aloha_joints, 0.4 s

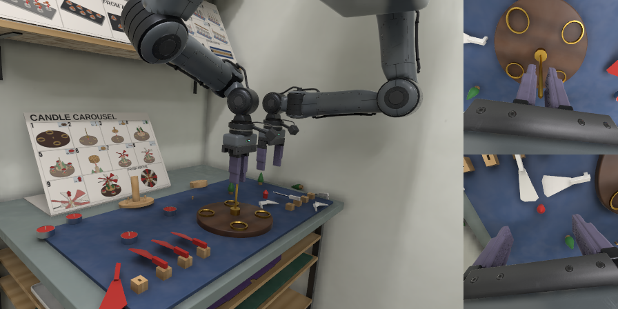R joints -19 1 -2 108 -6 -89 8, 320 -229 981, 0 0 -100, 0 100 0, 94. L joints 43 13 -90 91 -77 -46 164, 275 4 983, 0 0 -100, -2 100 0, 18. Torso joints 716. Base. Camera -207 644 1203, 61 -77 -19, -77 -63 7
[0.744, 0.228, -1.569, 1.592, -1.350, -0.803, 2.857, 0.19, -0.331, 0.009, -0.026, 1.881, -0.111, -1.548, 0.137, 1.00, 0.716, 0.000, 0.000, 0.000]

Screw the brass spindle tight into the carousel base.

[0.744, 0.229, -1.569, 1.593, -1.350, -0.803, 2.858, 0.00, -0.330, 0.010, -0.027, 1.881, -0.111, -1.549, 0.137, 1.00, 0.716, 0.000, 0.000, 0.000]
